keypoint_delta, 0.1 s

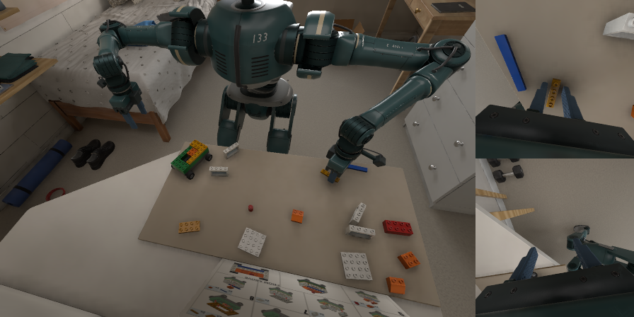R -412 522 614, 0 100 0, 18 0 98, 70. L 275 628 394, 0 100 0, -69 0 -72, 29. Base. Camera 653, -6 79 61, 100 7 0

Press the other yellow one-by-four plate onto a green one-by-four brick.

R500500500 L500502500503500503497500497 B500500500
